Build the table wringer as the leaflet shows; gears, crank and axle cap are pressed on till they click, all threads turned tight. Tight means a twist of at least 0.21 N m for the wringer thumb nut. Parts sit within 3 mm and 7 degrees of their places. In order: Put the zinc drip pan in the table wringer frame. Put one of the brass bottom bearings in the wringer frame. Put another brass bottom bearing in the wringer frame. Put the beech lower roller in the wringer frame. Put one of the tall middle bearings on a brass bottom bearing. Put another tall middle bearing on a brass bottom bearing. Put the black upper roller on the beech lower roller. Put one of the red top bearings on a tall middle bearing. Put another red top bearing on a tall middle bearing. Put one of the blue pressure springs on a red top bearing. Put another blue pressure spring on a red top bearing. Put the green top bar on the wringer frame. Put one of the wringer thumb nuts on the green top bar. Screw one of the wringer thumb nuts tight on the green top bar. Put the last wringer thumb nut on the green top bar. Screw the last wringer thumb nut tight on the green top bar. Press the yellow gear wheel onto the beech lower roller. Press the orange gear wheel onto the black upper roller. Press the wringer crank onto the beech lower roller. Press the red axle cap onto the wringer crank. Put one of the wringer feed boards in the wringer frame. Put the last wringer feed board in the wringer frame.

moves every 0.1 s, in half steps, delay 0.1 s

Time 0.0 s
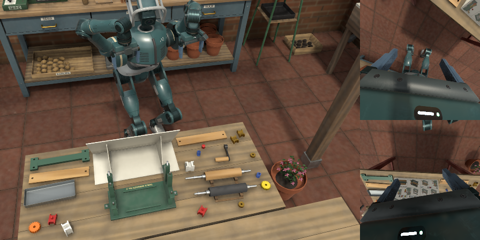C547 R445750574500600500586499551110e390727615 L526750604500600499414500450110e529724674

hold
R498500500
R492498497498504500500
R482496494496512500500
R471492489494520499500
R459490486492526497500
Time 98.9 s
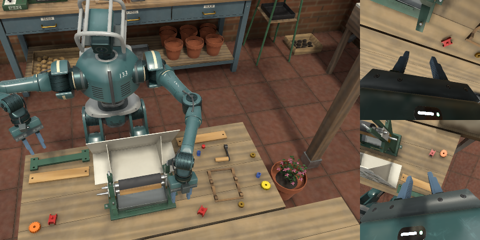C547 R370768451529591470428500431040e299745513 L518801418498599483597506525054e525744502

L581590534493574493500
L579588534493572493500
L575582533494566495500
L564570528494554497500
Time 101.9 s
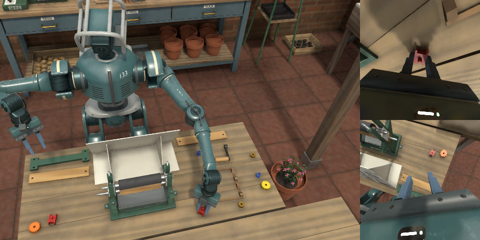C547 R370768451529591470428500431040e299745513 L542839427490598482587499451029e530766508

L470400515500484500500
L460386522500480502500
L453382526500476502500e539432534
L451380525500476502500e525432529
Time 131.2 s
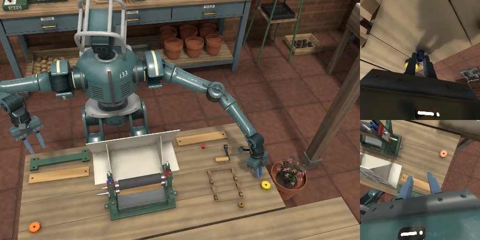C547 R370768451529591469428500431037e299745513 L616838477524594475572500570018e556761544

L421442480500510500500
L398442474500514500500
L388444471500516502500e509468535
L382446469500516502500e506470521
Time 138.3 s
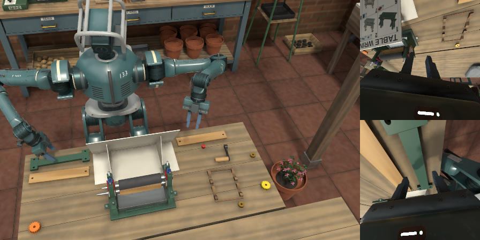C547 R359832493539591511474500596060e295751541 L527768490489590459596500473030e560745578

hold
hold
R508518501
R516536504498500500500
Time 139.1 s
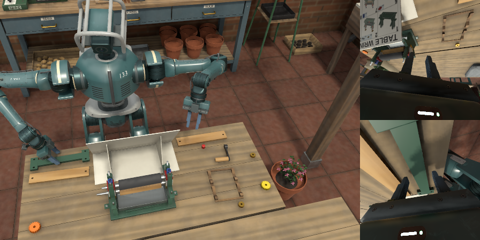C547 R363840494539591510474500596060e295750533 L527768490489590459596500473030e560745578

R506516503
hold
hold
R500500500500500500460
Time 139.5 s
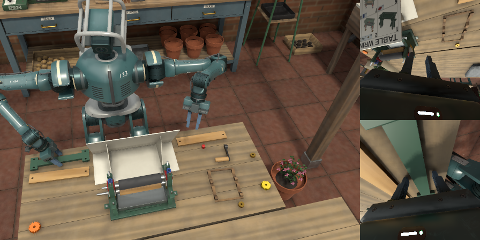C547 R365843494539591510474501596060e295750528 L527768490489590459596500473030e560745578

R500500500500500500460
R500500500500500500460
R500500500500500500460
R500498500500500500460
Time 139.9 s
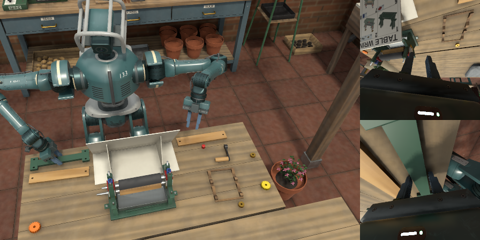C547 R365843494539591510474501596038e295750528 L527768490489590459596500473030e560745578

R500500500500500500464
hold
hold
R496478498
R492454497
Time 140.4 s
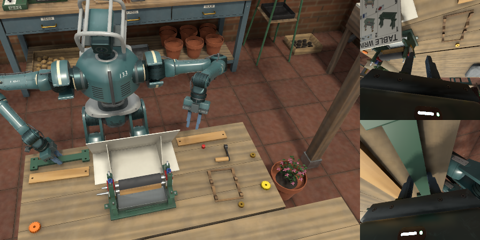C547 R364843494539591510474500596036e295750528 L527768490489590459596500473030e560745578

R488434497
R484422496
R484416496
R488416497e501502552
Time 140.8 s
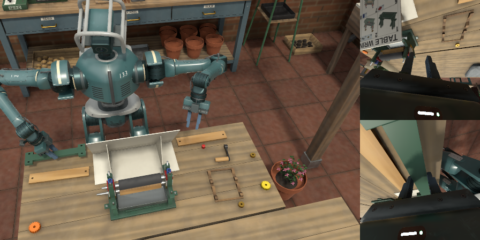C547 R361829494539592510474501596036e294748538 L527768490489590459596500473030e560745578

R494412499e500508542
R498402500e503508534
R504390500e502508520
R510380501e499510506
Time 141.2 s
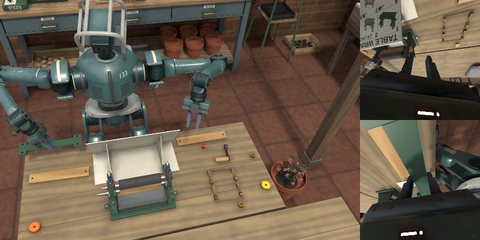C547 R360809493539592510474500597036e295749548 L527768490489590459596500473030e560745578

R514376503e499512486
R514374503e497508470
R514382501e496504453
R512396501e497502447
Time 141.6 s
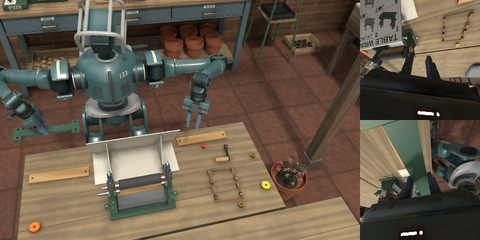C547 R362783494539592510474501597036e295751547 L527768490489590459596500473030e560745578

R510420501
R506444499
R504470498
hold
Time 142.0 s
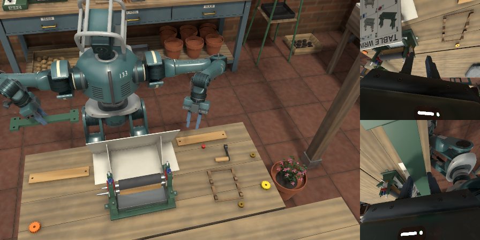C547 R364768494539592510474501597036e294751538 L527768490489590459596500473030e560745578

R500498500
hold
R502496500
R513484493
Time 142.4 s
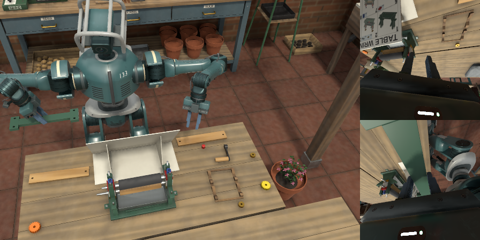C547 R364768494539591510474501597036e294750537 L527768490489590459596500473030e560745578

R527474487
R557482471
R584498458
R605508448
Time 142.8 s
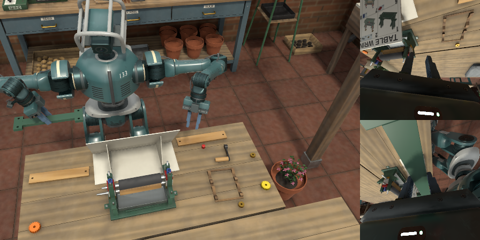C547 R370765491539592510474501597036e295748527 L527768490489590459596500473030e560745578

R612510444
R614510445e567476370
R614508443
R616506443
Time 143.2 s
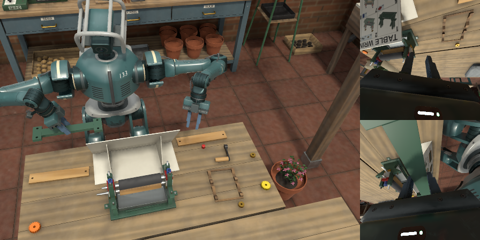C547 R396768479539592510474500597036e305743499 L527768490489590459596500473030e560745578

R616508443500502498500
R616508443
R614510443
R614508443
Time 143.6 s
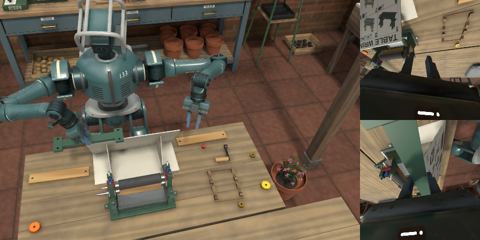C547 R421770467539591510475500597036e325741478 L527768490489590459596500473030e560745578

R614508443
R614508443
R614510443
R614508443
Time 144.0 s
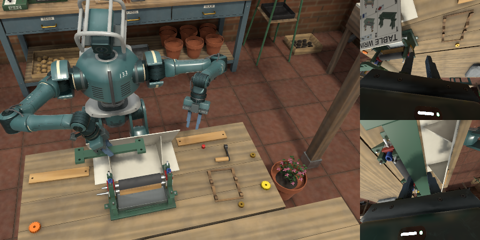C547 R445772456539591511475500597036e348740466 L527768490489590459596500473030e560745578

R612508442
R604512446
R589516452
R555526469
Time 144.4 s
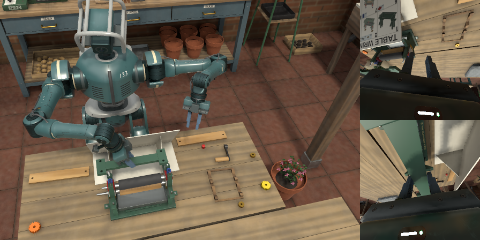C547 R467775445539591511474500597036e373740462 L527768490489590459596500473030e560745578

R521532486
R501522494
hold
hold
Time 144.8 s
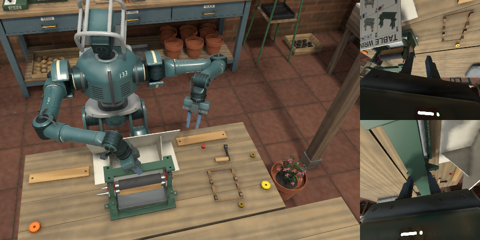C547 R472781442539591510475500597036e381742462 L527768490489590459596500473030e560745578

hold
R500500500
R500504500
R500508502
R500510502
